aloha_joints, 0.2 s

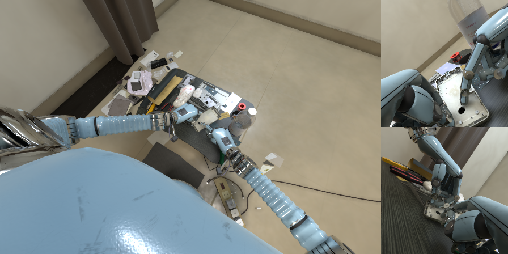R joints 43 42 -59 95 -7 -9 46, 503 43 273, 4 23 -97, 60 77 21, 0, tips 34 119 86, 32 167 127, 6 63 69, -9 58 62, -21 58 56. L joints 20 51 -31 108 -7 -23 52, 536 157 295, 6 -9 -99, -92 38 -9, 0, tips 19 -80 126, 18 -93 128, 6 -69 76, -10 -63 67, -21 -61 59. Torso joints 15. Camera 275 28 926, 31 19 -93, 52 -86 0
[0.353, 0.882, -0.549, 1.887, -0.119, -0.395, 0.905, 0.00, 0.019, -0.080, 0.126, 0.018, -0.093, 0.128, 0.006, -0.069, 0.076, -0.010, -0.063, 0.067, -0.021, -0.061, 0.059, 0.753, 0.728, -1.029, 1.657, -0.121, -0.154, 0.808, 0.00, 0.034, 0.119, 0.086, 0.032, 0.167, 0.127, 0.006, 0.063, 0.069, -0.009, 0.058, 0.062, -0.021, 0.058, 0.056, 0.015]

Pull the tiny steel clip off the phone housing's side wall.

[0.394, 0.916, -0.586, 1.921, -0.071, -0.490, 0.941, 0.00, 0.016, -0.083, 0.125, 0.018, -0.091, 0.127, 0.007, -0.068, 0.077, -0.009, -0.063, 0.066, -0.020, -0.061, 0.058, 0.797, 0.739, -1.084, 1.658, -0.089, -0.225, 0.815, 0.00, 0.034, 0.119, 0.086, 0.030, 0.149, 0.136, 0.006, 0.063, 0.069, -0.010, 0.058, 0.063, -0.020, 0.058, 0.056, 0.013]
